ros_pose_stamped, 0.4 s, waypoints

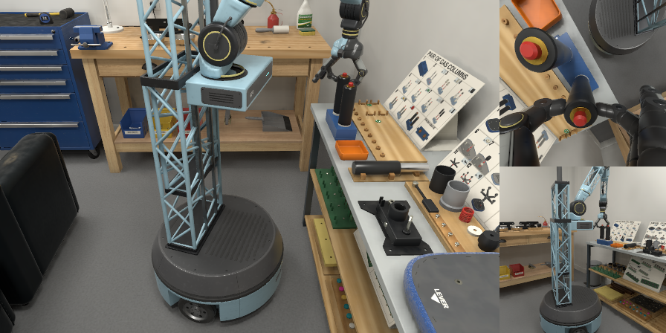R 446 310 945, 0 0 -100, -96 28 0, 43, tips 0 -37 161, 30 106 172, 0 29 159, -30 103 173. Base. Camera 493 -1124 1450, -24 80 -55, 96 29 1
pose: {position: {x: 0.4459, y: 0.3097, z: 0.9453}, orientation: {x: 0.601, y: -0.800, z: 0.001, w: 0.002}}
gripper: {position: 0.0427}
thumb: {thumb_x: 0.0000, thumb_y: -0.0371, thumb_z: 0.1606}
index: {index_x: 0.0303, index_y: 0.1058, index_z: 0.1716}
middle: {middle_x: 0.0000, middle_y: 0.0290, middle_z: 0.1585}
ring: {ring_x: -0.0303, ring_y: 0.1029, ring_z: 0.1730}
base: {forward: 0.0000, left: 0.0000, turn_left: 0.000}

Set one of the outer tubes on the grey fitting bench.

pose: {position: {x: 0.4461, y: 0.3100, z: 0.9605}, orientation: {x: 0.600, y: -0.800, z: 0.003, w: 0.001}}
gripper: {position: 0.0279}
thumb: {thumb_x: 0.0000, thumb_y: -0.0239, thumb_z: 0.1541}
index: {index_x: 0.0303, index_y: 0.1056, index_z: 0.1718}
middle: {middle_x: 0.0000, middle_y: 0.0095, middle_z: 0.1505}
ring: {ring_x: -0.0303, ring_y: 0.1007, ring_z: 0.1743}
